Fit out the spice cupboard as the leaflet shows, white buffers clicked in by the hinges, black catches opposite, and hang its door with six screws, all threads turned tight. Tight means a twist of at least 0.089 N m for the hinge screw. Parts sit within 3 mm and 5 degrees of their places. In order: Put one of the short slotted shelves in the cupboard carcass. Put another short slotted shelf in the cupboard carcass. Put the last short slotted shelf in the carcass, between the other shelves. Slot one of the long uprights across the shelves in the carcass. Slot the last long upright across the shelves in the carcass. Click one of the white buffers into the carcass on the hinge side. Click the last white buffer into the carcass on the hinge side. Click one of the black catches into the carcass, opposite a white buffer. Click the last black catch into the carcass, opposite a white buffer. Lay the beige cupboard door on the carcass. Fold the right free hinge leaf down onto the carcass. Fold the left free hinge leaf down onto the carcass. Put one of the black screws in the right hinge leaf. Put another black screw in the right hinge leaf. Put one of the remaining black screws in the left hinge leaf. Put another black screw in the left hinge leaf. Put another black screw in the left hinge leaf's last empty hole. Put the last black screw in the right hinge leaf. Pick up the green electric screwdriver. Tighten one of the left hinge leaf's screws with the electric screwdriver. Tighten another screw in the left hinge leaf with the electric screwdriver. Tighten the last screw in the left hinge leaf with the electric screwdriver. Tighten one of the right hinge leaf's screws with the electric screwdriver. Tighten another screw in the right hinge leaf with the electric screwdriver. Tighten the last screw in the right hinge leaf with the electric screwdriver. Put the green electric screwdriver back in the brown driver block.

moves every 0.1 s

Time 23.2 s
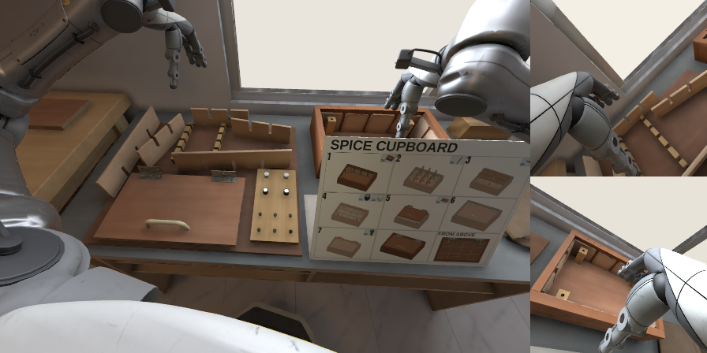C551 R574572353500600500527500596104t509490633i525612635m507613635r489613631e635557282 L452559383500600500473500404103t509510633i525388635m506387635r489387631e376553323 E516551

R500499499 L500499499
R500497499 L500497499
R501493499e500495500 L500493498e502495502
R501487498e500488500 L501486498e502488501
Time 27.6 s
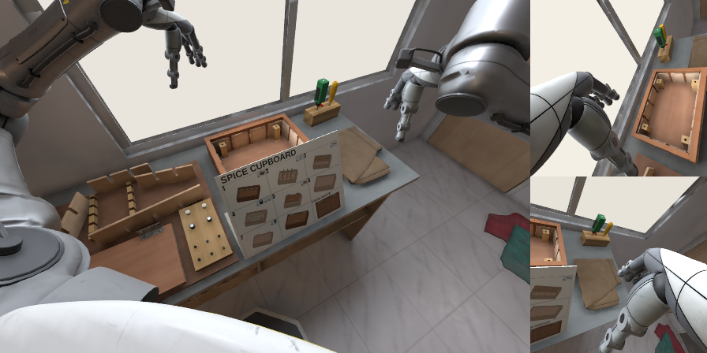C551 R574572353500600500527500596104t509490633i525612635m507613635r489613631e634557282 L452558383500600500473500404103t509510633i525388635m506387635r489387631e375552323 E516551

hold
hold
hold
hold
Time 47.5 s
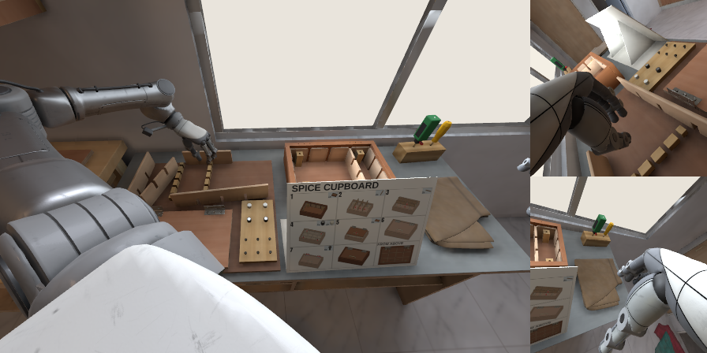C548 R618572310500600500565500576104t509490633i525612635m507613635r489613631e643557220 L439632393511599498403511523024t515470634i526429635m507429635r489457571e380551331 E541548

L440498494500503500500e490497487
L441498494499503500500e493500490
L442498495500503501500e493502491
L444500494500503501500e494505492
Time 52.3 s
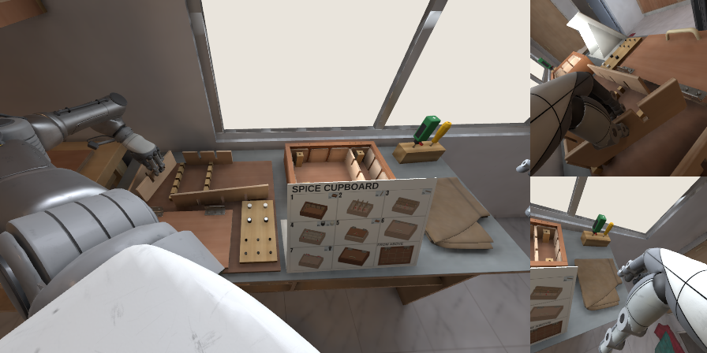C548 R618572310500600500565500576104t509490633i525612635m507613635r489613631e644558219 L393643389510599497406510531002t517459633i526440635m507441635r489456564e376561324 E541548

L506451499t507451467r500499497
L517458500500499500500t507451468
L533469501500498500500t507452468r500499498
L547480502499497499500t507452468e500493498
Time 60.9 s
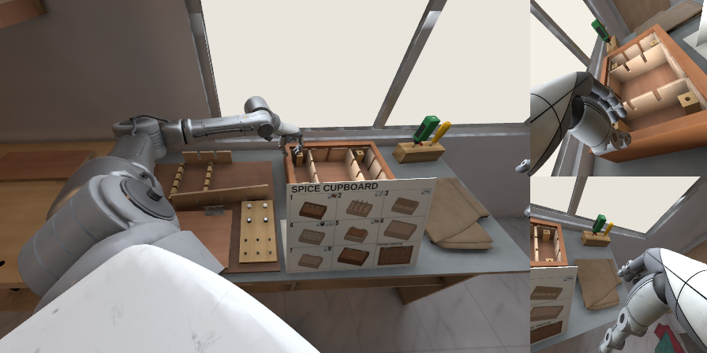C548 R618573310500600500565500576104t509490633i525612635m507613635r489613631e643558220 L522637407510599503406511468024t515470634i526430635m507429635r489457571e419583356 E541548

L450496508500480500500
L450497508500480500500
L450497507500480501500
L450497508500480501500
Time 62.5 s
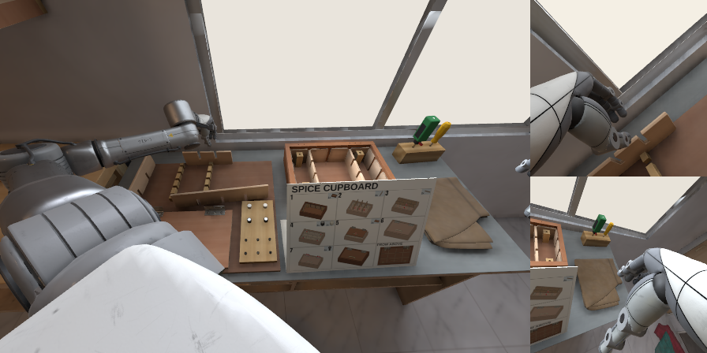C548 R618573310500600500565500576104t509490633i525612635m507613635r489613631e643558220 L441634423502599510490511401024t515470634i526430635m507429635r489457571e380578324 E541548

L470519504500487501500e501514494
L483522502500493501500e504517496
L494518499e505515498
L499509499e504508501
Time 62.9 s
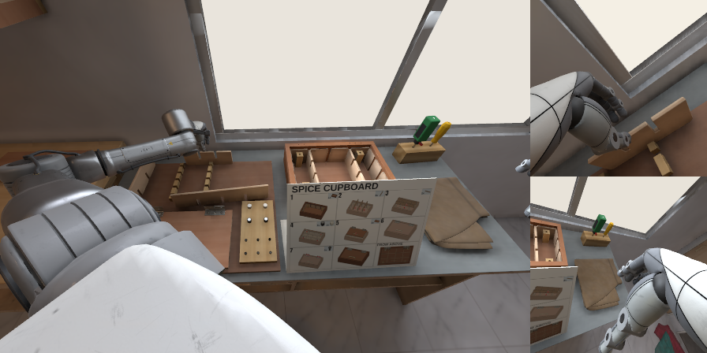C548 R618573310500600500565500576104t509490633i525612635m507613635r489613631e643558220 L434643424501599510499510401024t515470634i526430635m507429635r489457571e380583322 E541548

hold
hold
L500498498
L500502498
L501510499
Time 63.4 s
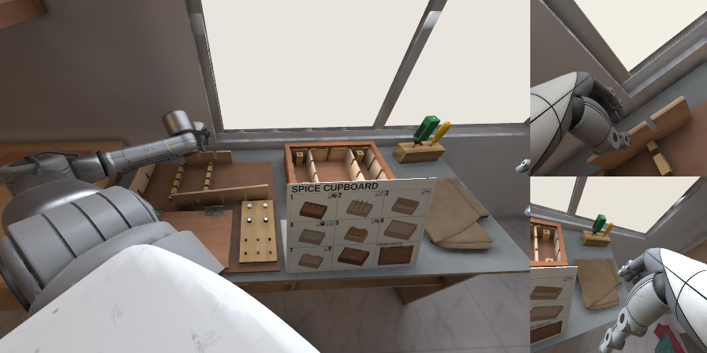C548 R618572310500600500565500576104t509490633i525612635m507613635r489613631e643558220 L434643424500599510499510401024t515470634i526430635m507429635r489457571e381584322 E541548

L501516499
L501520499
L500520499
L500520499
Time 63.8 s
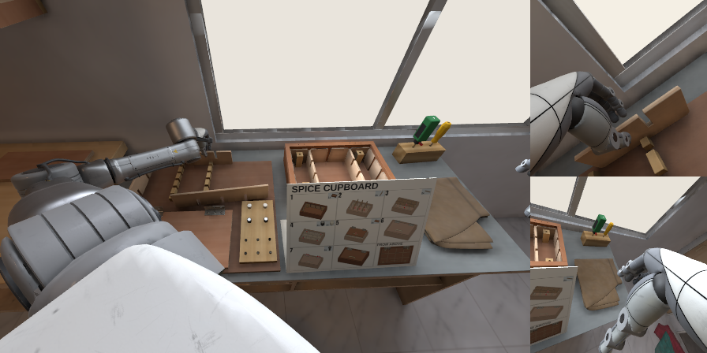C548 R618573310500600500565500576104t509490633i525612635m507613635r489613631e643558220 L434651424500599510499510401024t515470634i526430635m507429635r489457571e383590321 E541548

L500514498
L500506498
hold
hold
hold
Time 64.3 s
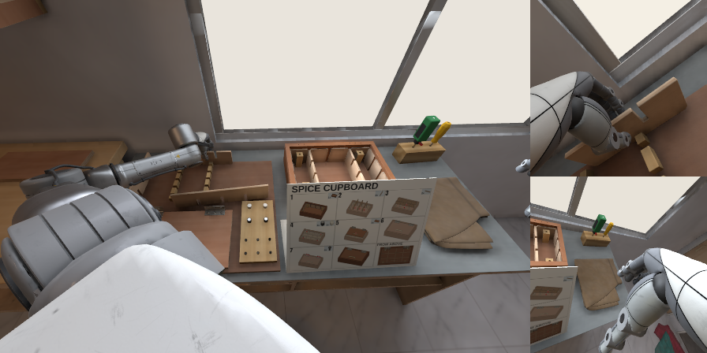C548 R618573310500600500565500576104t509490633i525612635m507613635r489613631e643558220 L434655424500599510499510401024t515470634i526430635m507429635r489457571e384593320 E541548

Lt501496500i500502500m500503500
Lt501495500i500504500m500505500
Lt501495500
Lt501495500i500504500m500505500
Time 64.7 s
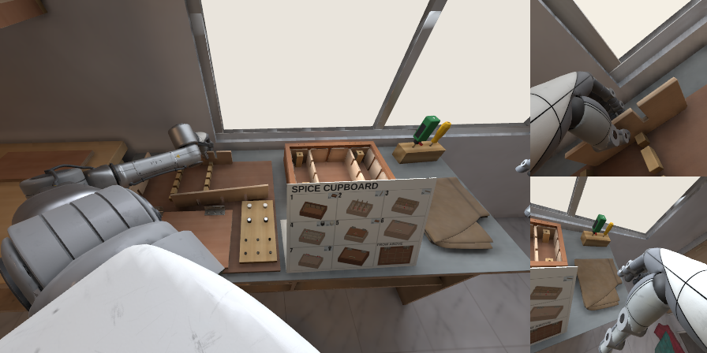C548 R618573310500600500565500576104t509490633i525612635m507613635r489613631e643558220 L434655424500599510499510401015t516465634i526433635m507434635r489457571e384593320 E541548

Lt501496500i500504500m500505500
Lt501496500i500504500m500505500
Lt501496500i500504500m500505500
Lt501496500i500504500m500505500
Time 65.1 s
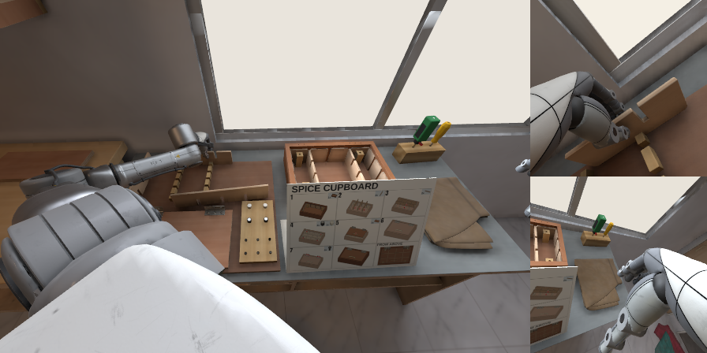C548 R618573310500600500565500576104t509490633i525612635m507613635r489613631e643558220 L434655424500599510499510401007t517461635i526438635m507439636r489457571e384593320 E541548

Lt500501500i500505500m499500500
Lt501489496i499504498m499505497
Lt504467485i497514494m499515492r500500497
Lt508451470i495522488m498523486
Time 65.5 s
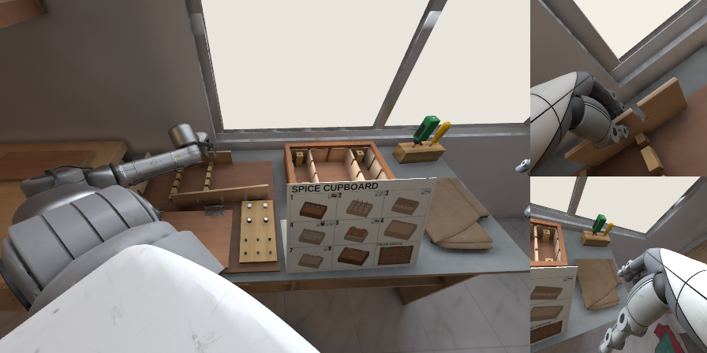C548 R618573310500600500565500576104t509490633i525612635m507613635r489613631e643558220 L434655424500599510499510401003t517459634i526439635m508440635r489457570e384593320 E541548

L500492499t508449465i494525486m497526483r500500497
L500479499t508450466i494526486r500500497
L500466498t508450466r500500497
L500457498t508451467m497527483r500500497e490470507
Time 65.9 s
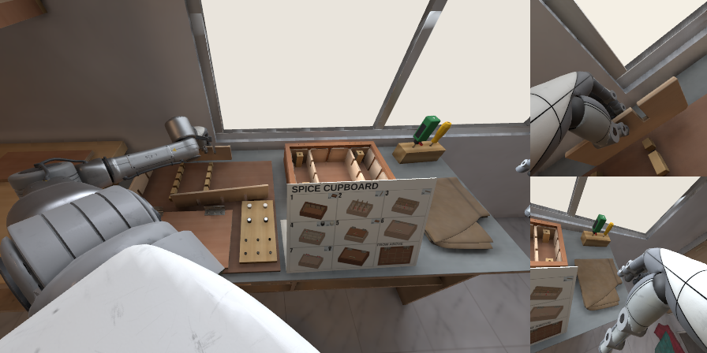C548 R618572310500600500565500576104t509490633i525612635m507613635r489613631e643558220 L434646424500599511499511401002t517458633i526440635m507440635r489457566e382588321 E541548

L502453498t508451467r500499497e491467508
L504452498500501500500t508451467r500499497e493466509
L515457497500505500500t508451466r500499497
L530467494500510500500t508451466
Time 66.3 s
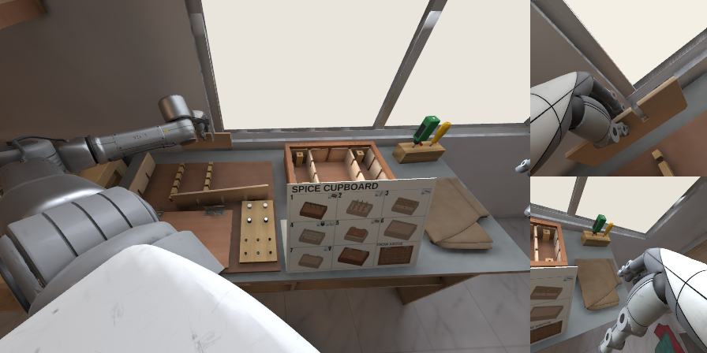C548 R618573310500600500565500576104t509490633i525612635m507613635r489613631e643558220 L439628423501599511494511401002t517458633i526440635m507440635r489455562e379575324 E541548

L544478492500514500500t508451467r500499498
L551487491500517500500t507451467
L554492491500518500500t507451467r500499499
L555495490500519500500t507451467r500499499
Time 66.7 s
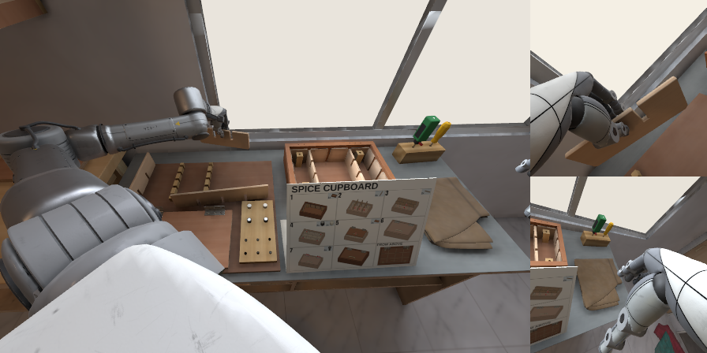C548 R618573310500600500565500576104t509490633i525612635m507613635r489613631e643558220 L459624420502599510471510405002t517458633i526440635m507440635r489454561e382571330 E541548

L556496490500519499500t507451467
L556497490500519499500t507451467
L557497490500519499500t507451467
L557497490500519499500t507451467
